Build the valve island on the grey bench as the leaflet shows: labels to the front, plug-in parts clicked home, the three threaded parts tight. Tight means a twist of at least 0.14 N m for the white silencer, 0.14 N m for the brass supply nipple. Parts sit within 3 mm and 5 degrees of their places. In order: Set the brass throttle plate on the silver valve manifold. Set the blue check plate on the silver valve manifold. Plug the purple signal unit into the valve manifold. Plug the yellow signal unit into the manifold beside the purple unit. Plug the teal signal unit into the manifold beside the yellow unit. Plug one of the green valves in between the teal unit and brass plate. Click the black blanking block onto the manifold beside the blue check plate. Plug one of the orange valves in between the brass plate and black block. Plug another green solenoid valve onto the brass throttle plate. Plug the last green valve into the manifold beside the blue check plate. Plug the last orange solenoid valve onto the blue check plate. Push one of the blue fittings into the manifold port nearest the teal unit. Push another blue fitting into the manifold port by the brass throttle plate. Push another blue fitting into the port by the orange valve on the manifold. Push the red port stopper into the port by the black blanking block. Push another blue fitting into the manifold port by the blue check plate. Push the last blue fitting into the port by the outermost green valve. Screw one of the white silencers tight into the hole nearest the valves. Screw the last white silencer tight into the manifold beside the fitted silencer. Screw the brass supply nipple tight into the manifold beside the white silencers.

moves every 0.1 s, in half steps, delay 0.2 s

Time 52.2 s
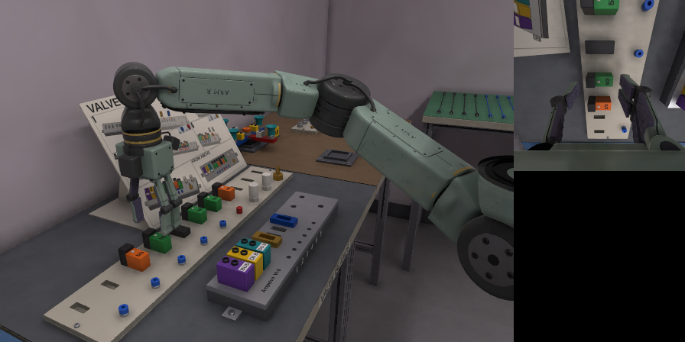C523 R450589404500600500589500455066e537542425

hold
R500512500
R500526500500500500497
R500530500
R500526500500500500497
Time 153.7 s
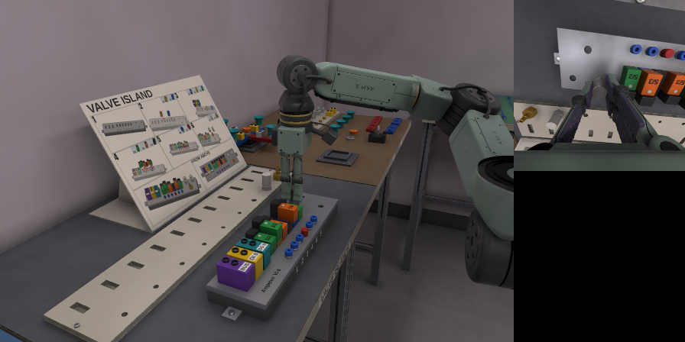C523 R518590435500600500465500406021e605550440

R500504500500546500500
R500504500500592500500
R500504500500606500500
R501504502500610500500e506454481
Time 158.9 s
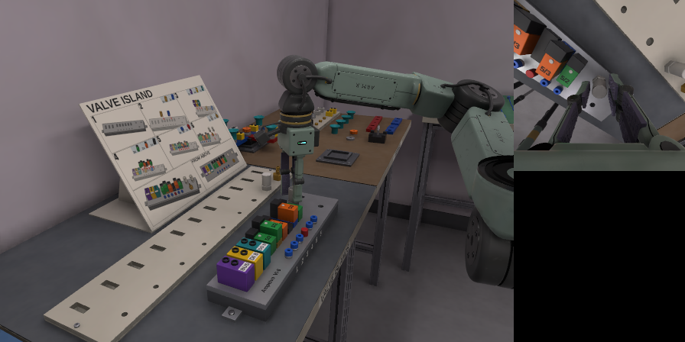C523 R518590435500600500456500590031e606548439

R501500502500390500500e501504502
R500500500500392500500e498504501
R500500500500394500500e504496498
R500500500500390500500e500498500
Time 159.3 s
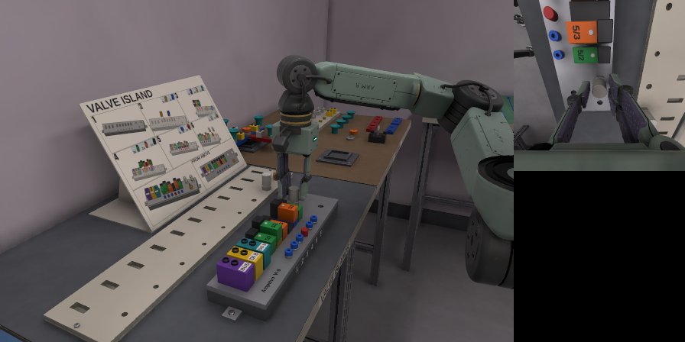C523 R518590436500600500405500530031e606549440

R500500500502398499500e498500501
R500500500500436500500
R500500500e499496498
hold
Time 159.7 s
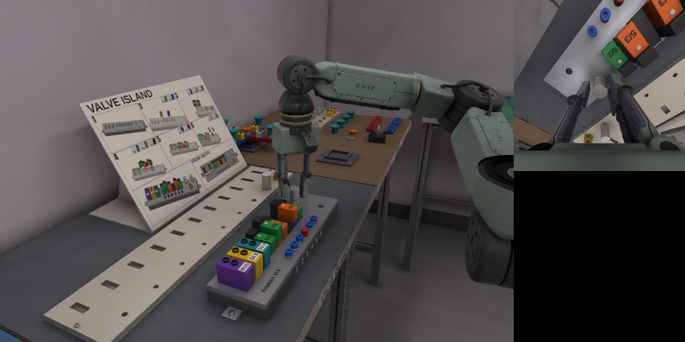C523 R518590435500600500406500465031e606548440

R500500500502500499481
hold
hold
hold
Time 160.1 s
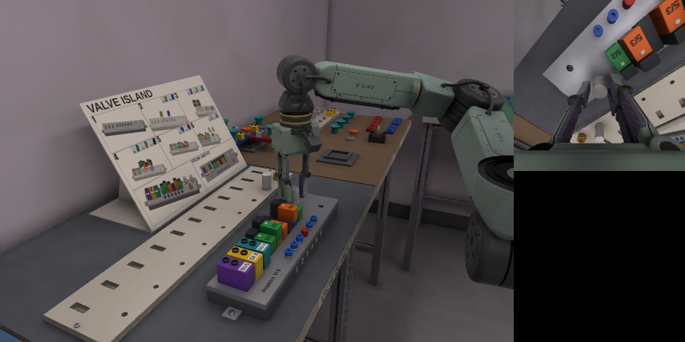C523 R518590435500600501408500461025e606548439

hold
hold
hold
hold
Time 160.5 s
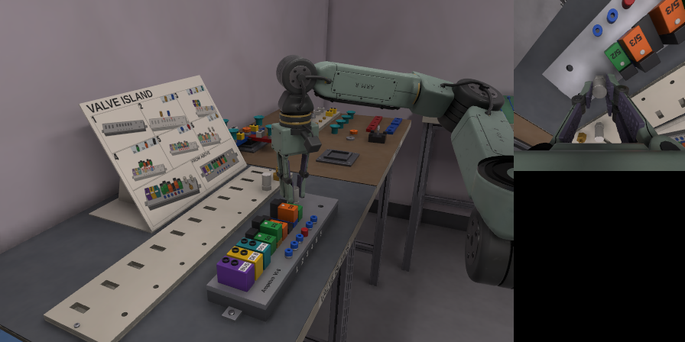C523 R517590435500600501408500461021e606548439

R502500499500508500500
R502500499498546501500
R502500499498586501500
R502500499500606500500
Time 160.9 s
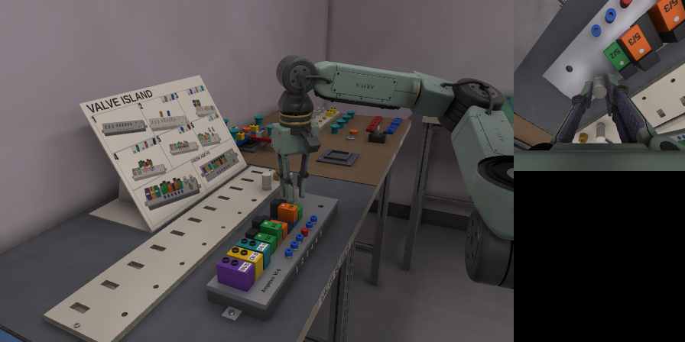C523 R517590435500600500403500475021e606546439

R500500500500608500500
R500500500500612500500e505484493
R500500500500608500500e504496498
R500500500501608502500e502500499
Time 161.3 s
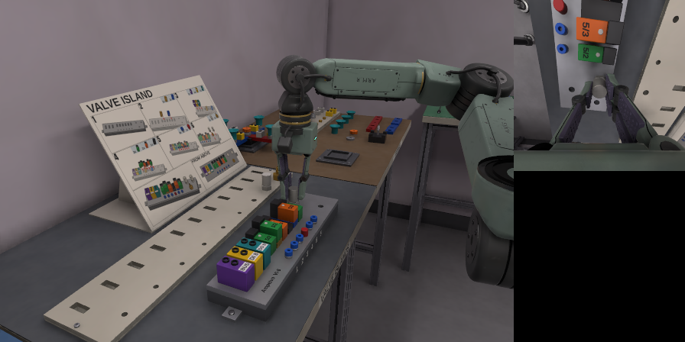C523 R518590435501600500415500553021e607540436

R500500500501610502500e504498498
R500500500500610500500e502500499
R500500500501610502500e501506502
R501500502501608502500e503502501
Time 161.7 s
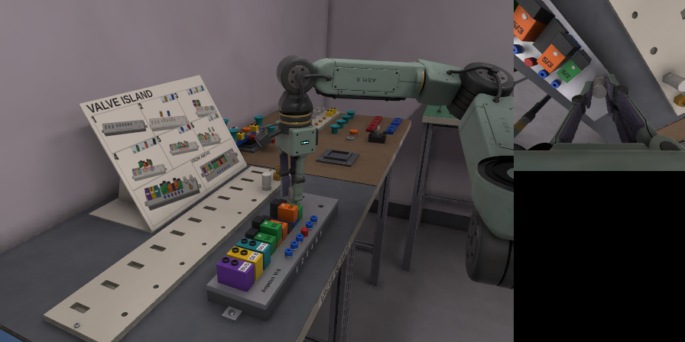C523 R518590435501600500482501598021e607539436

R501500502500608500500e500500500
R501500502502610499500e501496497
R501498502502608499500e499506503
R501498502500606500500e502496499
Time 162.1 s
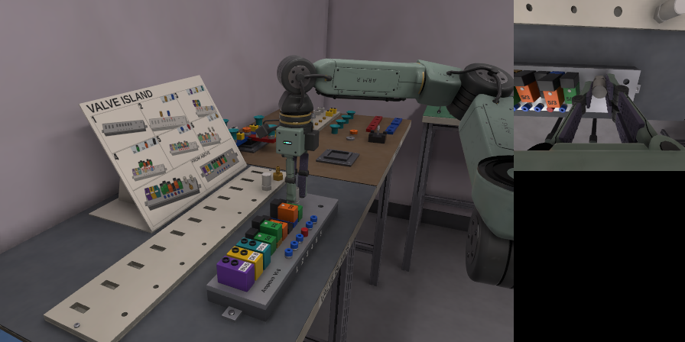C523 R518590435500600499552501586021e607540436

R501498502502610499500e500498500
R501498502502610499500e501494497
R501498502500610500500e500500500
R501498502502610499500e500498500
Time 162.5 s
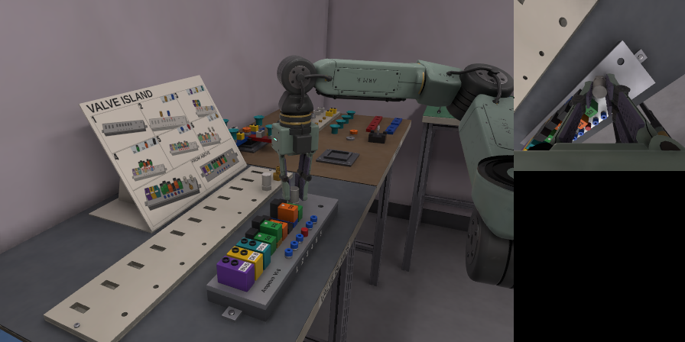C523 R517590435500600499598500521021e607540436

R501498502502608499500e498502501
R503498501500610500500
R503498501500602500500e501496497
R503498501502562499500e498512505
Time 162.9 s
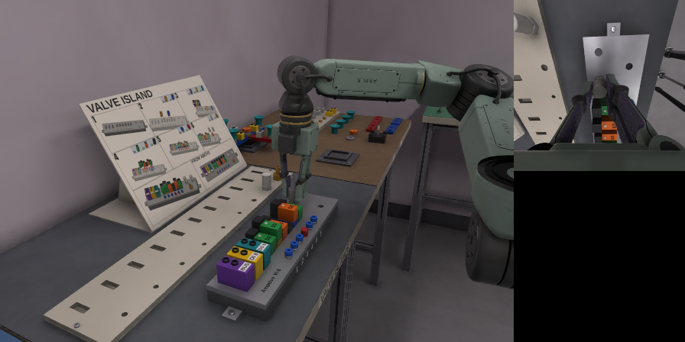C523 R517590435499600500581500442021e608540436

hold
R503498501500504500500
hold
hold
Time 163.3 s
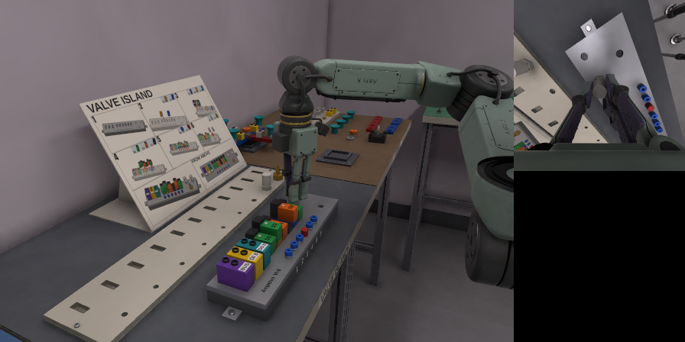C523 R517590435499600500554500416021e608541436

R503498501502498499510
hold
hold
hold
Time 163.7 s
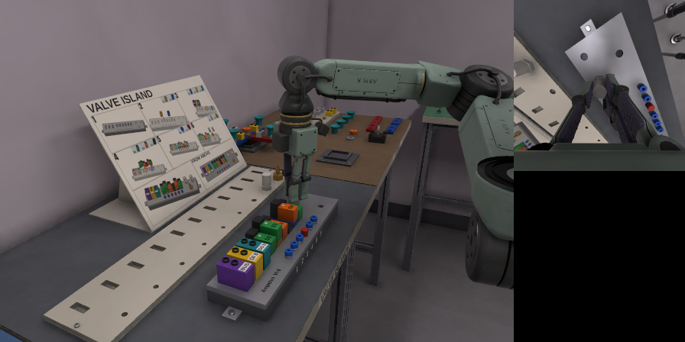C523 R517590435500600500554500416023e608541436

R500500500499492498500
R500502500499454498500
R500502500500412500500
R500502500500394500500
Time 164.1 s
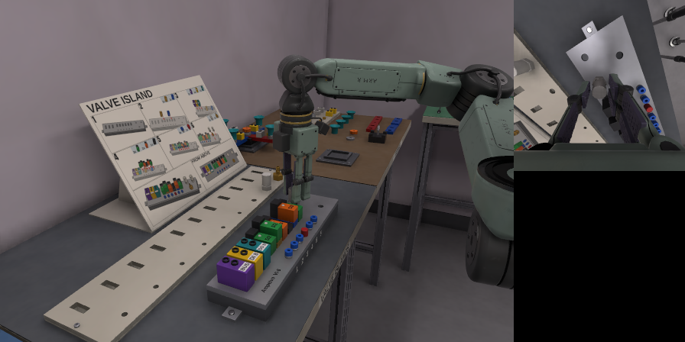C523 R518590435500600500566500424031e607542437

R500500500500392500500
R500500500500392500500e497514506
R499500498500392500500e498502501
R499500498500390500500e499494498
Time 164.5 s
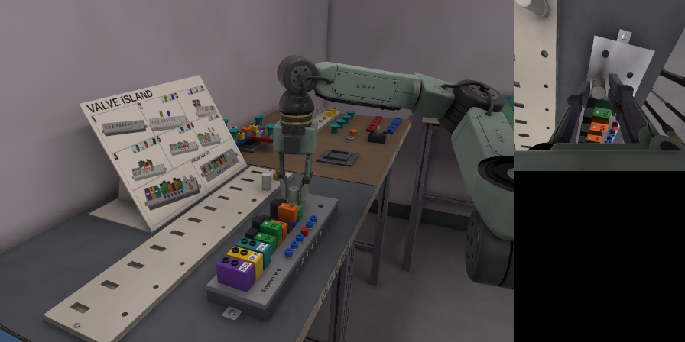C523 R518590436500600500599500485031e606548439

R500500500500392500500
R501500502500394500500e502498499
R500500500500392500500
R500500500500392500500e499494498
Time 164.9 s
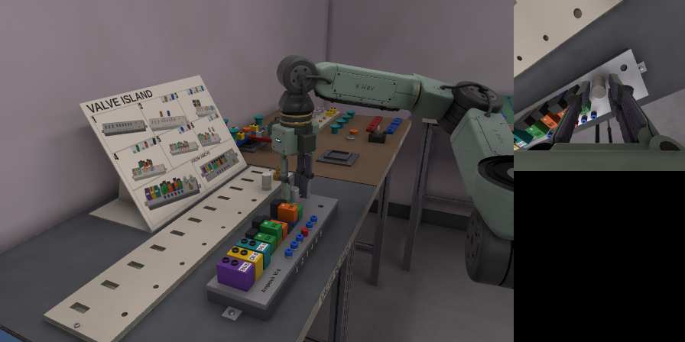C523 R518590435500600500571500570031e606549440

R500500500500390500500e499496498
R500500500500390500500e503490496
R500500500500392500500
R500500500502394499500e498502501
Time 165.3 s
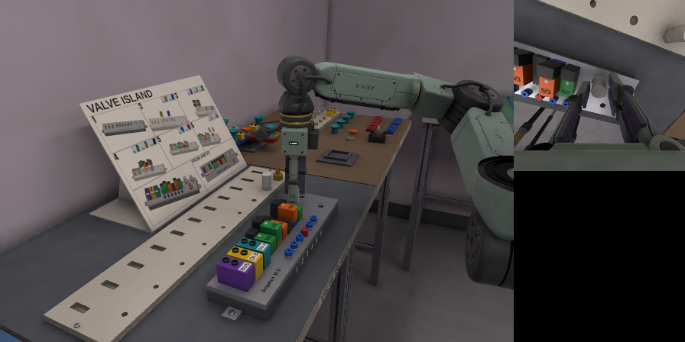C523 R518590435500600500506500600031e606549439

R500500500500390500500e502498499
R500500500500390500500e501494497
R500500500500392500500e500500500
R500500500500394500500e499494498
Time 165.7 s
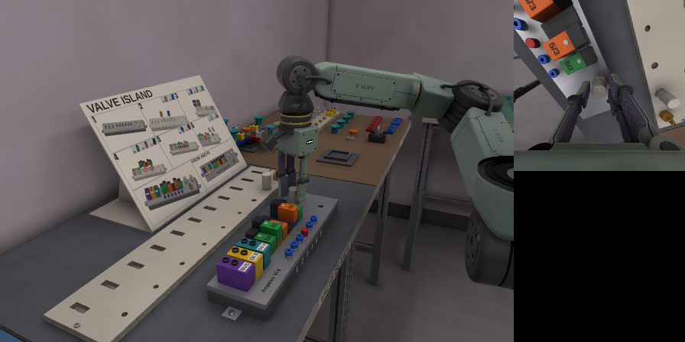C523 R518590435500600500431500572031e606548439

R500500500500392500500e500498500
R500500500500390500500e497510504
R500500500500400500500e500500500
R500500500502438499500
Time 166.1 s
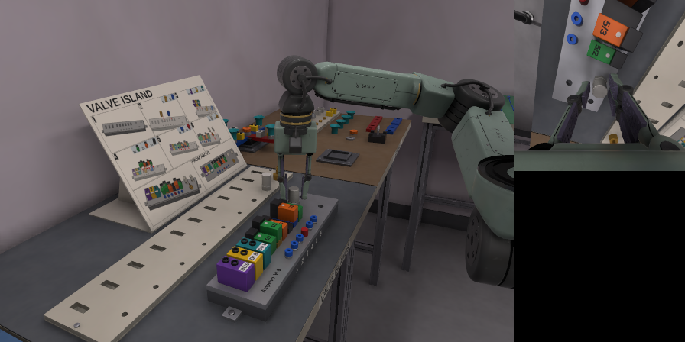C523 R518590435500600500401500488031e606549440

hold
hold
R500500500500500500481
hold
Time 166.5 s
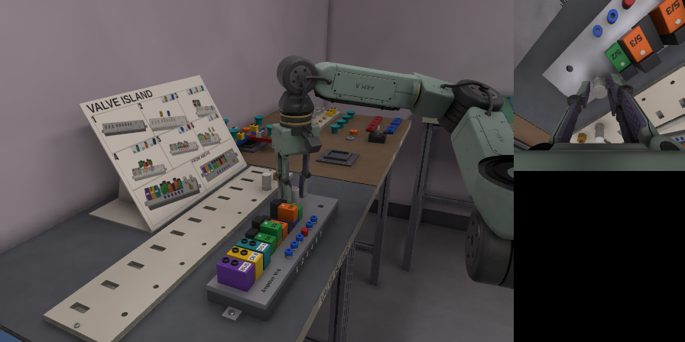C523 R518590435500600501408500462031e606548440

hold
hold
hold
hold
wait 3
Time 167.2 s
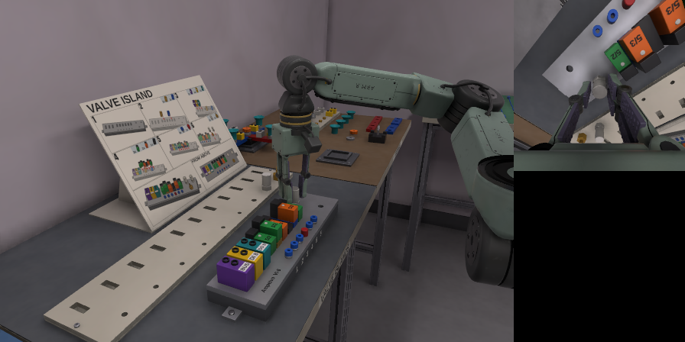C523 R518590435500600501408500461025e606548440

hold
hold
hold
R501500502500508500500
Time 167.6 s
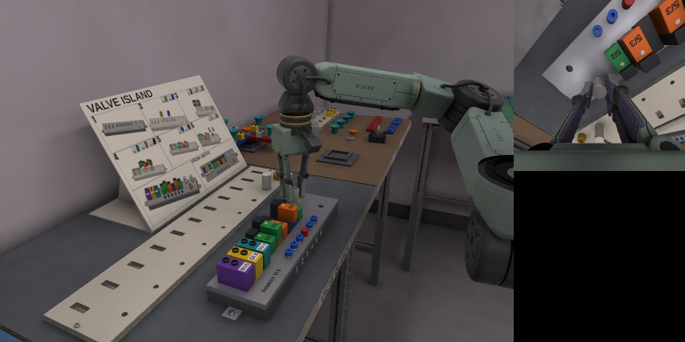C523 R518590435500600501408500461021e606548440

R501500502500546500500
R501500502500586500500e507462484
R500500500500606500500
R501500502500612500500
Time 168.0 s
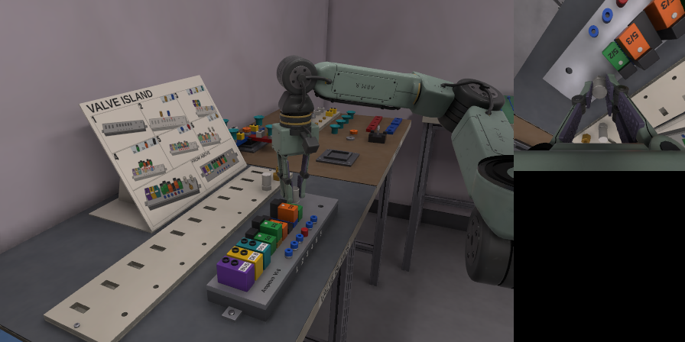C523 R518590435500600500403500475021e606547439

R501500502500608500500e503486494
R501500502500610500500e503494496
R501500502500610500500e502500499
R501500502500612500500e502508504
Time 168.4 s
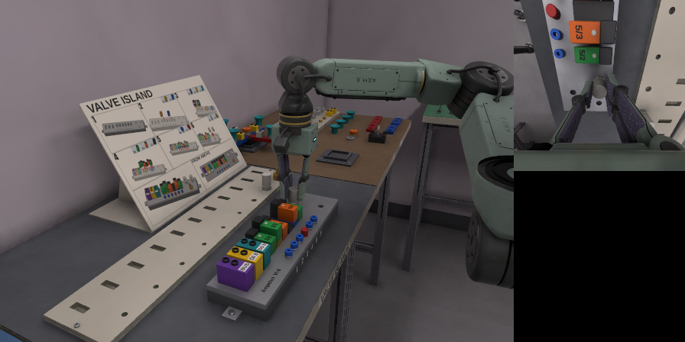C523 R517590435500600500421500561021e607539436

R501500502500610500500e501504502
R501500502500608500500e503502501
R501500502500608500500e502498499
R501500502500610500500e502508504
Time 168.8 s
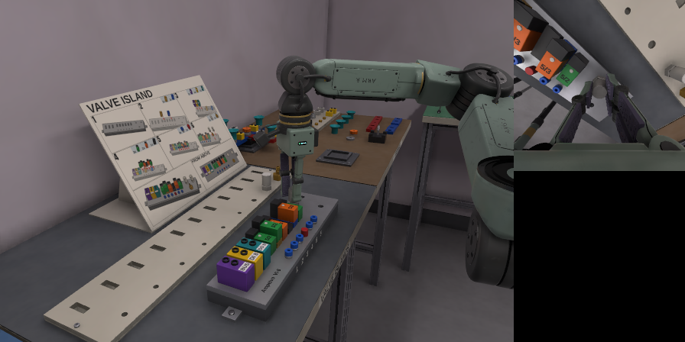C523 R517590435500600500482501598021e607540436

R503498501502608499500e502500499
R503498501502608499500e504502500
R503498501500610500500e503494496
R503498501502610499500e500498500
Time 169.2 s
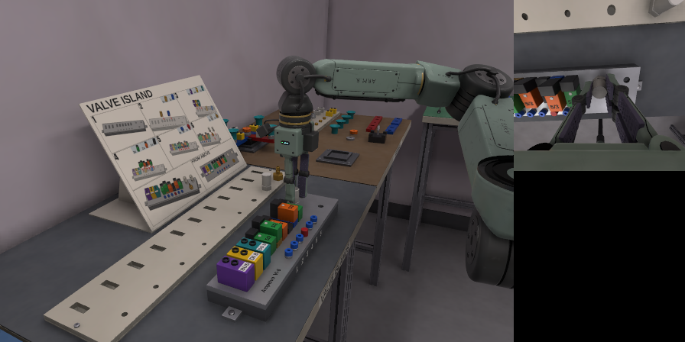C523 R517590435500600499559500581021e607540436

R503498501502610499500e500500500
R503498501500610500500e501504502
R503498501500610500500e501496497
R503498501500606500500e497498499
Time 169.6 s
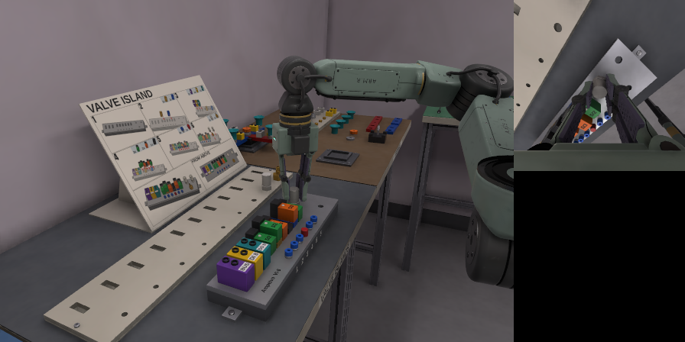C523 R517590435500600500600500500021e608541436

R503498501500608500500e501486493
R502498499500600500500e499496498
R502498499500564500500e498510505
R503498501500522500500
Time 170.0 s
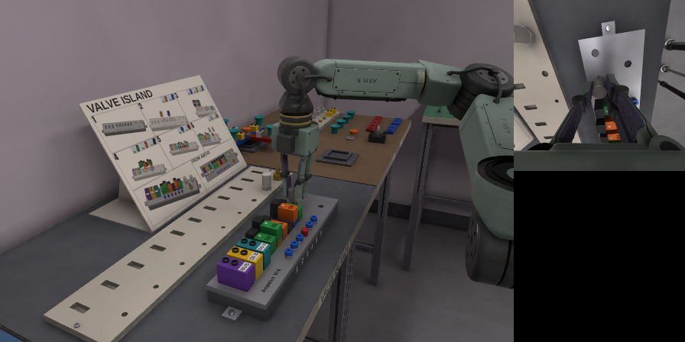C523 R517590435500600500569500427021e608539436

hold
hold
R502498499500500500510
hold
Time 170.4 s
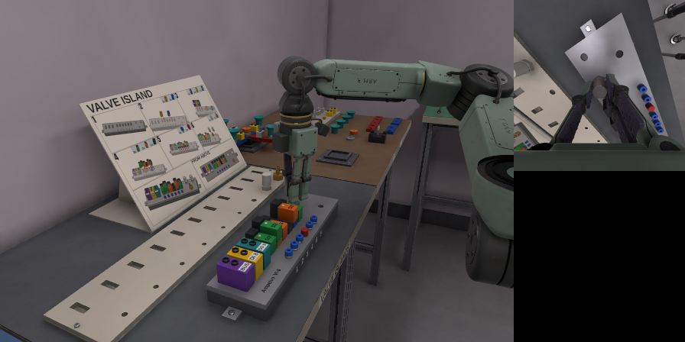C523 R517590435500600500554500416021e608540436

hold
hold
R498500501500474500500
R498502501500430500500
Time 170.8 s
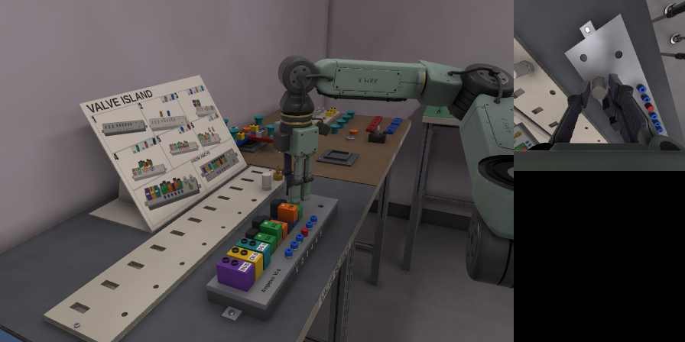C523 R518590435500600500553500415031e608540436

R500502500500400500500
R500502500500392500500e489546517
R500500500502390499500e493520508
R500500500502392499500e495506503
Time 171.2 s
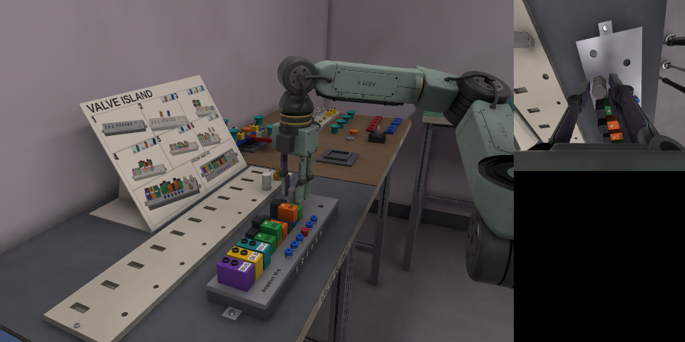C523 R518590435500600500590500456031e606548439

R500498500500390500500e496504502
R500500500500392500500e500502500
R500500500500394500500e499494498
R500500500500392500500e499494498
